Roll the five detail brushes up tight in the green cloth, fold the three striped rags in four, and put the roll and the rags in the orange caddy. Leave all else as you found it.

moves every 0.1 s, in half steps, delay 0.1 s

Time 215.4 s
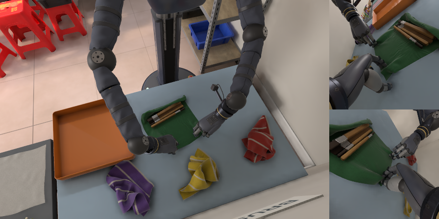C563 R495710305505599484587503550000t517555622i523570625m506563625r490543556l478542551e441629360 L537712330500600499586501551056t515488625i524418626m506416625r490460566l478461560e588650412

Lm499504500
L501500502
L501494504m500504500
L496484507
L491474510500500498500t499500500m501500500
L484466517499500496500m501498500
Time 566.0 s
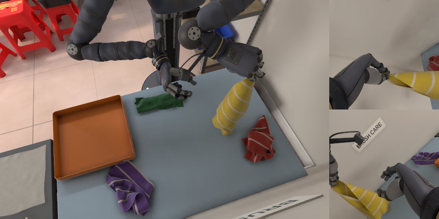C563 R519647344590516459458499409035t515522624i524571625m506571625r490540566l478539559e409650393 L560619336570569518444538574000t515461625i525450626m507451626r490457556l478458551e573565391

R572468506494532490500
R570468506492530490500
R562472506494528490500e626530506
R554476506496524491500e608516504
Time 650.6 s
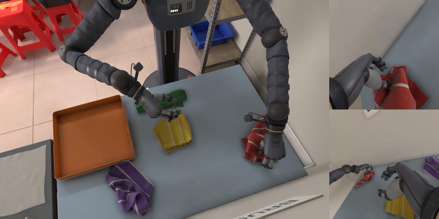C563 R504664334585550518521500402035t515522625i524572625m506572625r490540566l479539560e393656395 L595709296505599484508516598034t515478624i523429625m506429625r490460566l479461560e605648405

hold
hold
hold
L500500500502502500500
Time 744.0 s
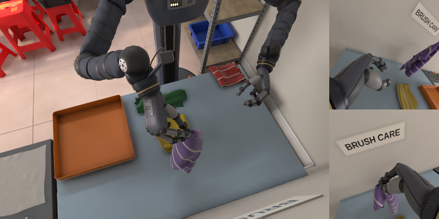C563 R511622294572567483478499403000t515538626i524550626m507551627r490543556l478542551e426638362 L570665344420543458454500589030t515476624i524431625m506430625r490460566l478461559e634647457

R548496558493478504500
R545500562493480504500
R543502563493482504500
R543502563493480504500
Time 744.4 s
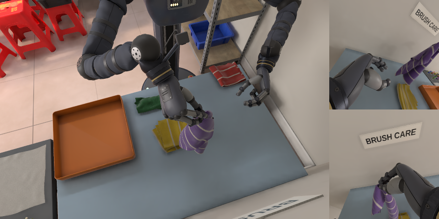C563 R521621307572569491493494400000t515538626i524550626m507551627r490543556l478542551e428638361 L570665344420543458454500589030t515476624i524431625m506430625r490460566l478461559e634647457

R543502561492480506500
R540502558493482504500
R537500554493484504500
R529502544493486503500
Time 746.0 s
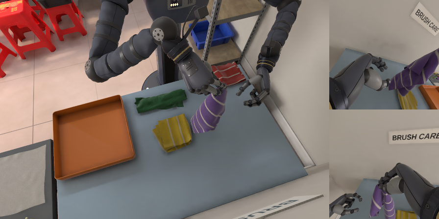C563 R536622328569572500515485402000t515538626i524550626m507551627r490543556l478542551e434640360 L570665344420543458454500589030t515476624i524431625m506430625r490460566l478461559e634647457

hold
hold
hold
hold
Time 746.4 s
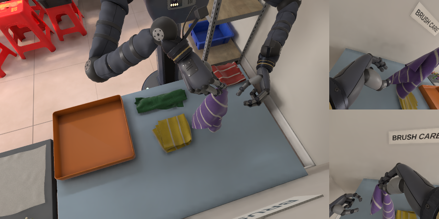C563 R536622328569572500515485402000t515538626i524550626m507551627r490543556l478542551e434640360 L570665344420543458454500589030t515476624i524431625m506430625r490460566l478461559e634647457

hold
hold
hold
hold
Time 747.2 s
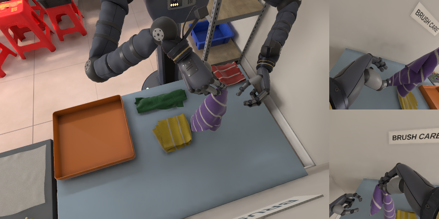C563 R536622328569572500515485402000t515538626i524550626m507551627r490543556l478542551e434640360 L570665344420543458454500589030t515476624i524431625m506430625r490460566l478461559e634647457

hold
hold
hold
hold
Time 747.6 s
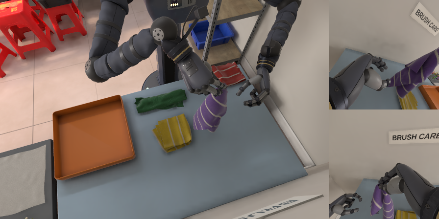C563 R536622328569572500515485402000t515538626i524550626m507551627r490543556l478542551e434640360 L570665344420543458454500589030t515476624i524431625m506430625r490460566l478461559e634647457

hold
hold
hold
hold
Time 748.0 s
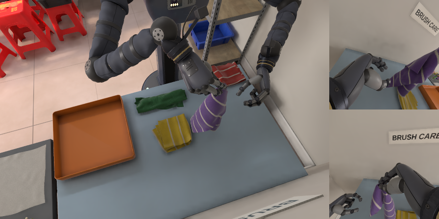C563 R536622328569572500515485402000t515538626i524550626m507551627r490543556l478542551e434640360 L570665344420543458454500589030t515476624i524431625m506430625r490460566l478461559e634647457

hold
hold
hold
hold
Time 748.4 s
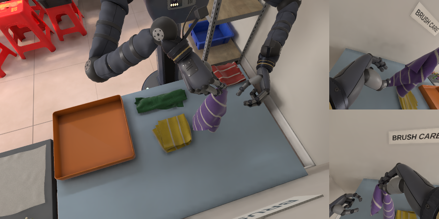C563 R536622328569572500515485402000t515538626i524550626m507551627r490543556l478542551e434640360 L570665344420543458454500589030t515476624i524431625m506430625r490460566l478461559e634647457

hold
hold
hold
hold
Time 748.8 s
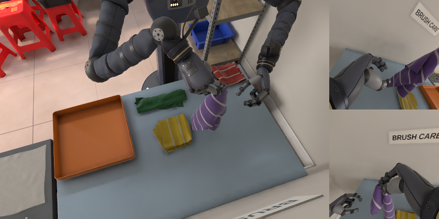C563 R536622328569572500515485402000t515538626i524550626m507551627r490543556l478542551e434640360 L570665344420543458454500589030t515476624i524431625m506430625r490460566l478461559e634647457

hold
hold
hold
hold
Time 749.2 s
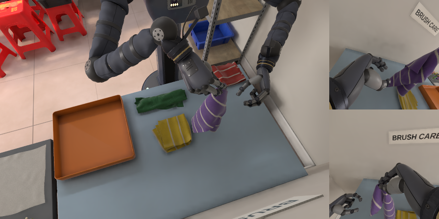C563 R536622328569572500515485402000t515538626i524550626m507551627r490543556l478542551e434640360 L570665344420543458454500589030t515476624i524431625m506430625r490460566l478461559e634647457

hold
hold
hold
hold
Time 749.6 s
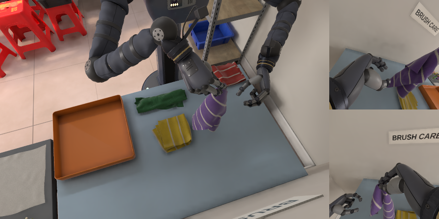C563 R536622328569572500515485402000t515538626i524550626m507551627r490543556l478542551e434640360 L570665344420543458454500589030t515476624i524431625m506430625r490460566l478461559e634647457

hold
hold
hold
hold
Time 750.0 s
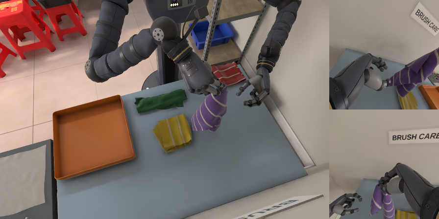C563 R536622328569572500515485402000t515538626i524550626m507551627r490543556l478542551e434640360 L570665344420543458454500589030t515476624i524431625m506430625r490460566l478461559e634647457

hold
hold
hold
hold
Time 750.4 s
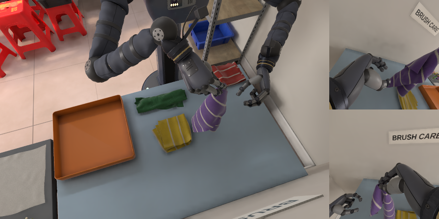C563 R536622328569572500515485402000t515538626i524550626m507551627r490543556l478542551e434640360 L570665344420543458454500589030t515476624i524431625m506430625r490460566l478461559e634647457

hold
hold
hold
hold
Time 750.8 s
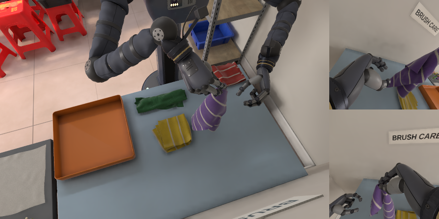C563 R536622328569572500515485402000t515538626i524550626m507551627r490543556l478542551e434640360 L570665344420543458454500589030t515476624i524431625m506430625r490460566l478461559e634647457

hold
hold
hold
hold
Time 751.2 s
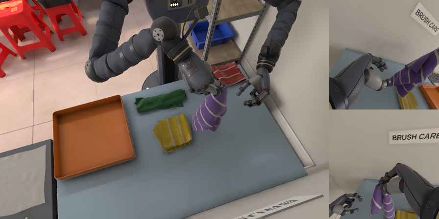C563 R536622328569572500515485402000t515538626i524550626m507551627r490543556l478542551e434640360 L570665344420543458454500589030t515476624i524431625m506430625r490460566l478461559e634647457

hold
hold
hold
hold
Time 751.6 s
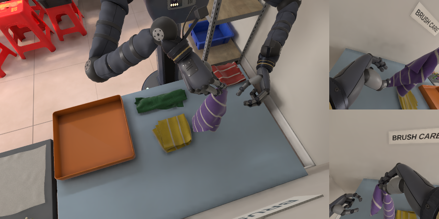C563 R536622328569572500515485402000t515538626i524550626m507551627r490543556l478542551e434640360 L570665344420543458454500589030t515476624i524431625m506430625r490460566l478461559e634647457

hold
hold
hold
hold
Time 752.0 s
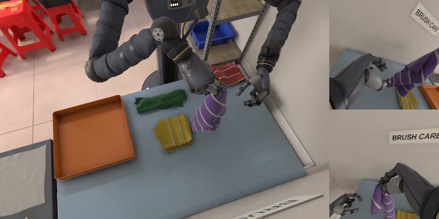C563 R536622328569572500515485402000t515538626i524550626m507551627r490543556l478542551e434640360 L570665344420543458454500589030t515476624i524431625m506430625r490460566l478461559e634647457

hold
hold
hold
hold
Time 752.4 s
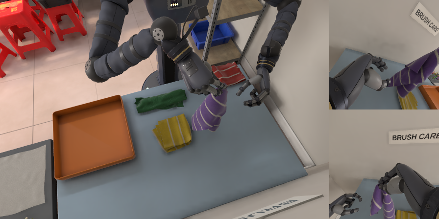C563 R536622328569572500515485402000t515538626i524550626m507551627r490543556l478542551e434640360 L570665344420543458454500589030t515476624i524431625m506430625r490460566l478461559e634647457

hold
hold
hold
hold
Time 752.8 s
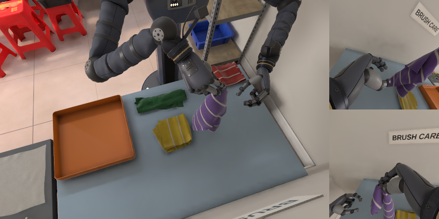C563 R536622328569572500515485402000t515538626i524550626m507551627r490543556l478542551e434640360 L570665344420543458454500589030t515476624i524431625m506430625r490460566l478461559e634647457

hold
hold
hold
hold
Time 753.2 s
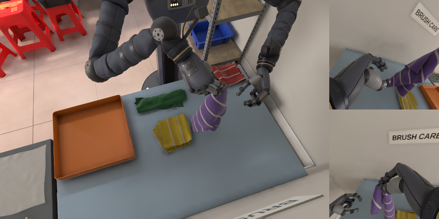C563 R536622328569572500515485402000t515538626i524550626m507551627r490543556l478542551e434640360 L570665344420543458454500589030t515476624i524431625m506430625r490460566l478461559e634647457

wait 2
R500500500500502500500 L500498498501498502500
R502500500500504500500 L500496498
R502500499500508500500 L499494496500494500500
R502502499500512500500 L498490491498492500500
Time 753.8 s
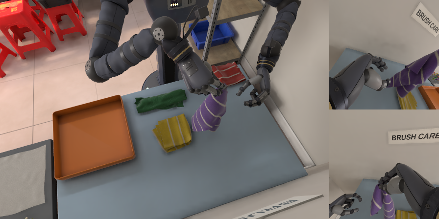C563 R536622328569572499514485402000t515538626i524550626m507551627r490543556l478542551e435640360 L570665344420542458453499588030t515476624i524431625m506430625r490460566l478461559e634647457

R502502499500516500500 L496488489500490502500
R505502497500520500500 L497484487500488502500
R505502497500522500500 L497484487498488500500e486522489
R505504497500524500500e522494493 L499482485498486500500e484520488
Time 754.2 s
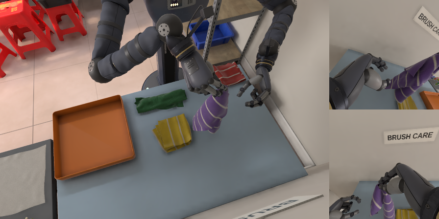C563 R536622327568572491502485401000t515538626i524550626m507551627r490543556l478542551e438641360 L569662341423541452447499585030t515476624i524431625m506430625r490460566l478461559e631652456

R505504497500524500500 L499482485500486502500
R505502497500522502500 L497484485500486502500
R505504497500522502500 L497484487500486502500
R505504497500524500500 L497482485498486501500
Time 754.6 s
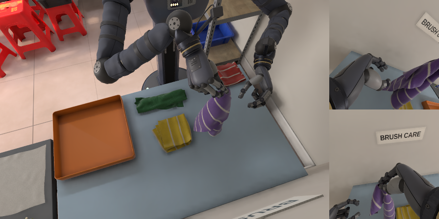C563 R537623326566573479485485402000t515538626i524550626m507551627r490543556l478542551e444640358 L569659338428540444439500579030t515476624i524431625m506430625r490460566l478461559e627657453

R505504497500524500500 L497484485498486501500
R507502497500524500500 L497484485500486502500
R507504497500522500500 L497482485500486500500
R505504495500522500500 L497482485498486500500
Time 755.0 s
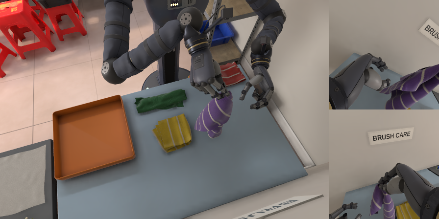C563 R538624325561572468468485406000t515538626i524550626m507551627r490543556l478542551e451639357 L569655334434539436431499572030t515476624i524431625m506430625r490460566l478461559e622662449

R505504495500524500500 L497482485498486501500
R505504497500524500500 L497482487500486502500
R505504497500520500500 L499484487500486502500
R505502497500518500500 L498486489500488502500
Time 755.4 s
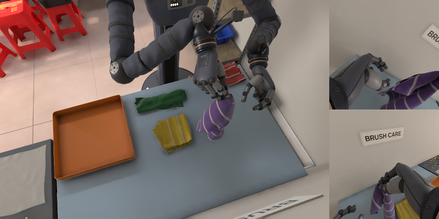C563 R539625323554572457452485413000t515538626i524550626m507551627r490543556l478542551e458639357 L569651331440538429423500564030t515476624i524431625m506430625r490460566l478461559e617665444

R504502499500514500500e521492499 L498490491500492500500
R502502499500510502500 L497492493500494500500
R502500499500506502500 L499496496
hold
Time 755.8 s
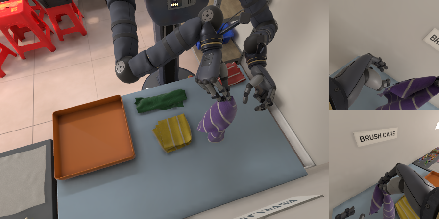C563 R540626322549573452443485419000t515538626i524550626m507551627r490543556l478542551e463637357 L569649329445537425419499559030t515476624i524431625m506430625r490460566l478461559e614667440

R500500500
hold
hold
hold
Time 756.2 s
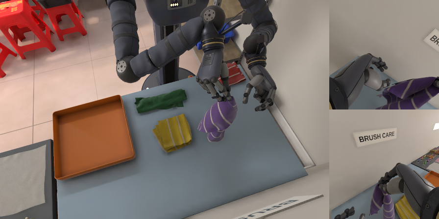C563 R540626322548573451442484420000t515538626i524550626m507551627r490543556l478542551e464637357 L569648328445537425419499558030t515476624i524431625m506430625r490460566l478461559e614667440

hold
hold
hold
hold
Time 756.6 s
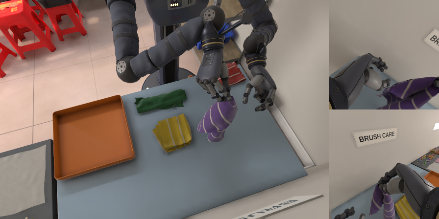C563 R540626322548573451442484420000t515538626i524550626m507551627r490543556l478542551e464637357 L569649328445537425419499558030t515476624i524431625m506430625r490460566l478461559e614667440

L498500500
L497502497498498500500
L493504494
L489504493500498500500
L489506493500496498500
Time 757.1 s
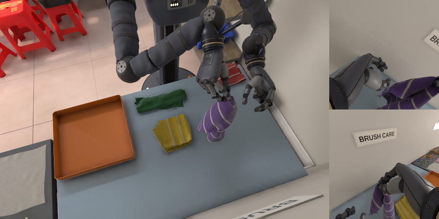C563 R540626322548573451442484420000t515538626i524550626m507551627r490543556l478542551e464637357 L568649328446537424418500558030t515476624i524431625m506430625r490460566l478461559e612668439

L487508493500494498500e487506487
L483508492
L484506490500496500500
L483508494
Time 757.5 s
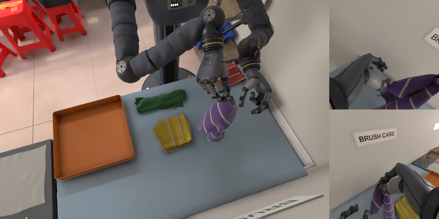C563 R540626322548573451442484420000t515538626i524550626m507551627r490543556l478542551e464637357 L565650326449537423417500555030t515476624i524431625m506430625r490460566l478461559e609669437

L482508496500498500500
L484506498
L486502499
L488502499
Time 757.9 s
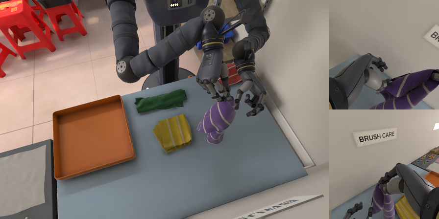C563 R540626322548573451442484420000t515538626i524550626m507551627r490543556l478542551e464637357 L562652325450538422416500554030t515476624i524431625m506430625r490460566l478461559e606671435

L492502500
L496502501
hold
hold
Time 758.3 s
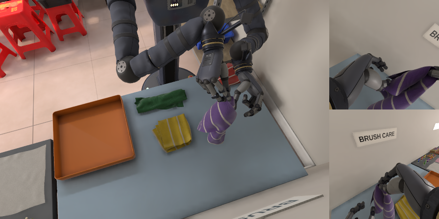C563 R540626322548573451442484420000t515538626i524550626m507551627r490543556l478542551e464637357 L560653325450538422416500554030t515476624i524431625m506430625r490460566l478461559e604672434

hold
hold
hold
hold
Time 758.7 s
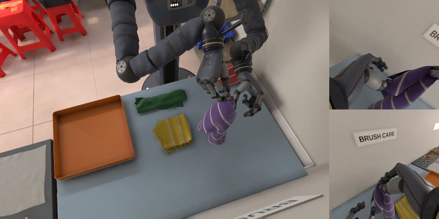C563 R540626322548573451443484420000t515538626i524550626m507551627r490543556l478542551e464637357 L560653325450538422416500554030t515476624i524431625m506430625r490460566l478461559e604672434

hold
hold
hold
hold
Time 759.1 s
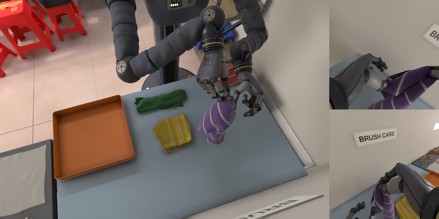C563 R540626322548573451442484420000t515538626i524550626m507551627r490543556l478542551e464637357 L560653325450538422416500554030t515476624i524431625m506430625r490460566l478461559e604672434

hold
hold
hold
hold
